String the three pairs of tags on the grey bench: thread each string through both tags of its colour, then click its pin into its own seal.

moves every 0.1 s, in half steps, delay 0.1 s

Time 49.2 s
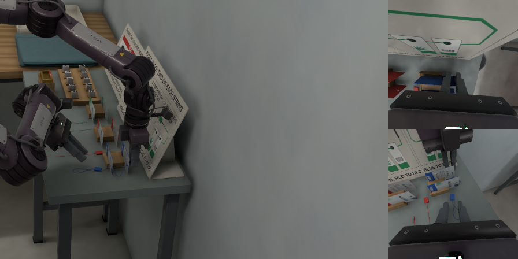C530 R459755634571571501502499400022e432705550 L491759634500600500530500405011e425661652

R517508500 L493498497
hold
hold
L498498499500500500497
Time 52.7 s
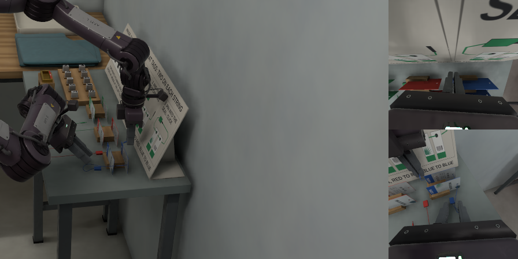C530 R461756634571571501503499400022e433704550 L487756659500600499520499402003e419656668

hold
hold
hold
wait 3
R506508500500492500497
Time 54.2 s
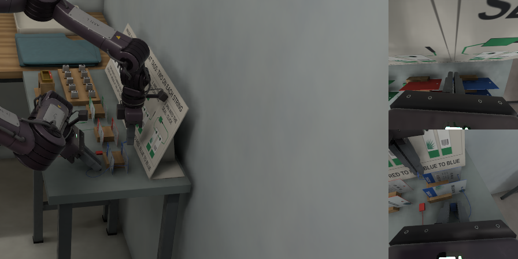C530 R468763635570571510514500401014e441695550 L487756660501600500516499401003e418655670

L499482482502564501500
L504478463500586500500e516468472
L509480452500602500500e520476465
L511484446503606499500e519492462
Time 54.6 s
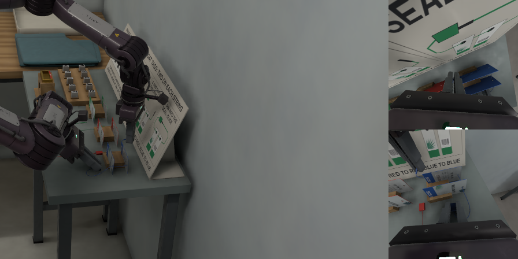C530 R468763635570570510514500401013e441695550 L488752655500600499461500408003e420649666

L512492444503606499500e519502458
L514496443502608501500e522508451
R499496497e502498501 L515500441500608500500e518516449
R494486493500496500500 L515498441500610500500e515516446
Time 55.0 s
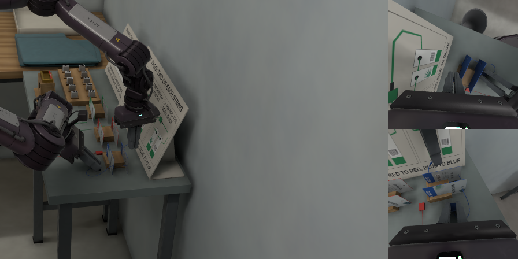C530 R468763635570570510514500401013e441696550 L491751643500600500406500466003e424650657

R487476490500492500500 L513500445501608498500e517516447
R480478479500484500500e520492467 L511508446501608498500e513524447
R481480473500476500500 L509510452501608498500e511524451
R486488464500482500500 L499514459503606499500e504522463
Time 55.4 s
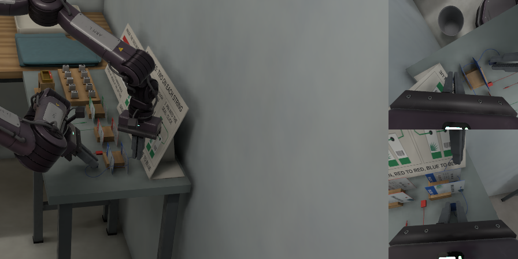C530 R465759632569571516524500403013e445693543 L495752631500600500412501547003e426653646

R494492461500492500500 L487514467501598498500e503512482
R499498459e515490463 L471516475500580500500e500496504
R503500460 L459514484500558500500
R502510462 L448512484500532500500
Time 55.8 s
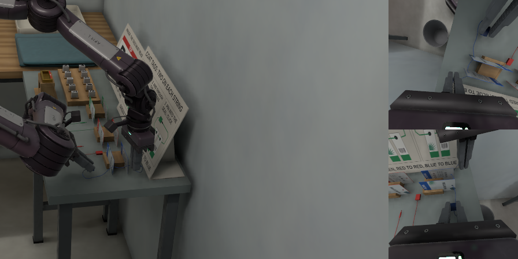C530 R464758623567571521530500405013e448691534 L491756624501600500461500592003e426652648

R502514468 L444506484
R499522480 L436510483
R499522491 L439510486
R500514496 L445518491
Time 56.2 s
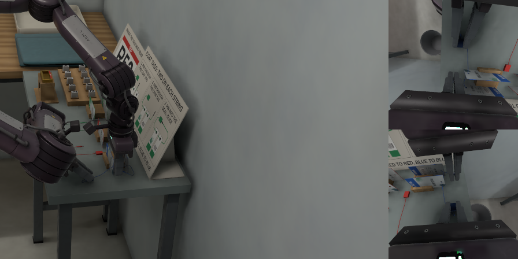C530 R464762618568571521529500404013e450689531 L479758620501600500469500595003e424650657

L453524494
L467524496
L483520495
L492514499500502500500
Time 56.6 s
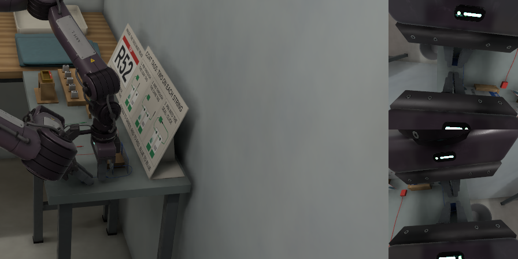C530 R464763617568571521530500404013e450688531 L470763619501600500469500595003e423652660

L498508499500502500514
L498502499500500500512
hold
hold
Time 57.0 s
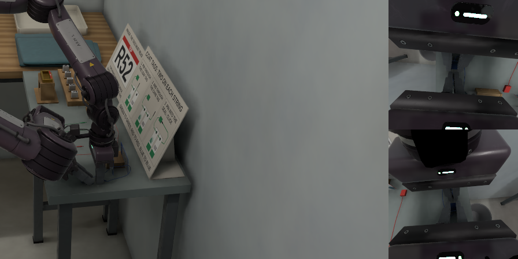C530 R464763617568571521530500404013e450688531 L470765619501600500470500595003e423653659

hold
hold
L500498500
L502494501
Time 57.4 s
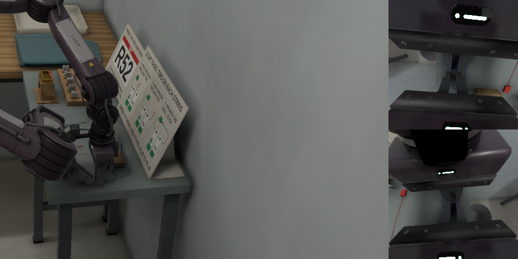C530 R464763617568571521530500404013e450688531 L470765619501600500470500595015e423653659

L506492502
L517494507
L526498510
L519500507
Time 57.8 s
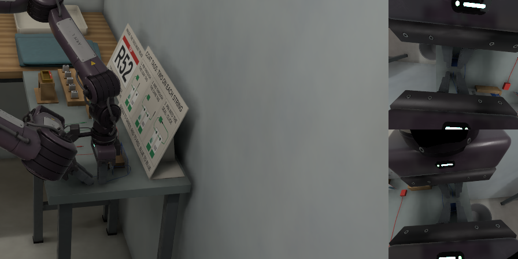C530 R464763617568571521530500404013e450688531 L473764620501600500470500595015e423653658

hold
hold
hold
L498498499
hold
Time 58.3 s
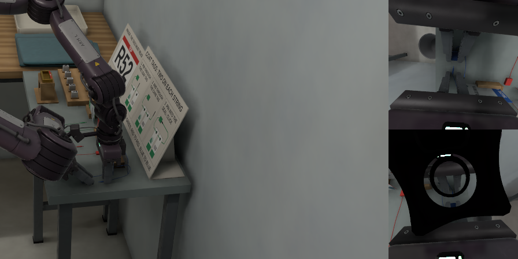C530 R464763617568571521530500404013e450688531 L475764621501600500470500595015e424653658

hold
L499502497500500500497
L498504495
L498504495
L499504497
hold
